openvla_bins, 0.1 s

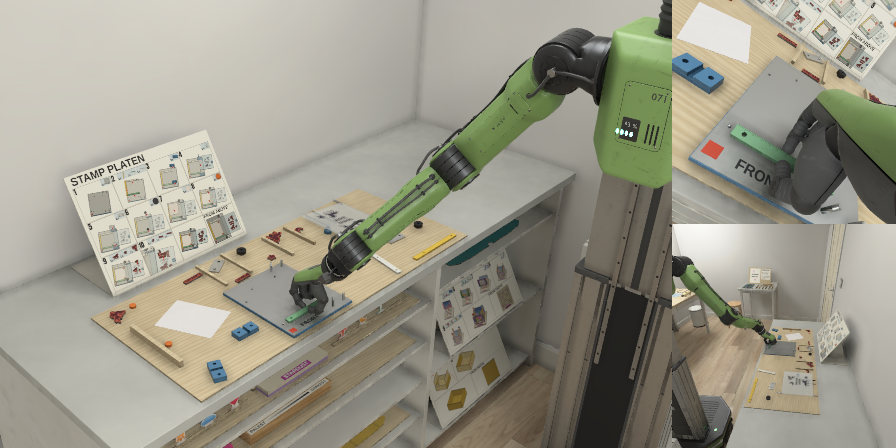R -66 199 1785, -7 89 45, -74 -34 57, 3, tips 18 33 106, 18 58 108, 6 45 63, -10 43 56. Base. Camera 1067, 2 -87 -49

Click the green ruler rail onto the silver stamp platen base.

128 128 129 128 128 128 0 128 128 128 128 128 128 128 128 128 128 128 128 128 128 128
